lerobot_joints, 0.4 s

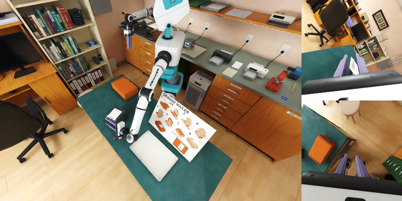R joints 126 25 -108 90 -55 77 60, 471 -55 280, 6 21 -98, -2 -98 -21, 30. L joints 37 82 -126 34 74 94 -63, 345 706 89, 94 -31 -14, 1 -38 92, 32. Torso joints 398. Base. Camera -133 1074 920, 21 -61 -77, -95 -30 -2
{"right_j1.pos": 125.7, "right_j2.pos": 25.5, "right_j3.pos": -108.0, "right_j4.pos": 89.8, "right_j5.pos": -54.7, "right_j6.pos": 77.3, "right_j7.pos": 60.0, "right_grip.pos": 23, "left_j1.pos": 37.3, "left_j2.pos": 81.6, "left_j3.pos": -126.3, "left_j4.pos": 33.9, "left_j5.pos": 74.3, "left_j6.pos": 93.8, "left_j7.pos": -62.9, "left_grip.pos": 25, "t1.pos": 397.7, "forward.pos": 0.0, "left.pos": 0.0, "turn_left.pos": 0.0}

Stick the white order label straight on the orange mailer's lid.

{"right_j1.pos": 125.7, "right_j2.pos": 25.5, "right_j3.pos": -108.0, "right_j4.pos": 89.8, "right_j5.pos": -54.7, "right_j6.pos": 77.3, "right_j7.pos": 60.0, "right_grip.pos": 23, "left_j1.pos": 41.6, "left_j2.pos": 86.1, "left_j3.pos": -125.0, "left_j4.pos": 44.6, "left_j5.pos": 68.3, "left_j6.pos": 89.9, "left_j7.pos": -68.8, "left_grip.pos": 24, "t1.pos": 397.7, "forward.pos": -0.3, "left.pos": 0.0, "turn_left.pos": 0.0}
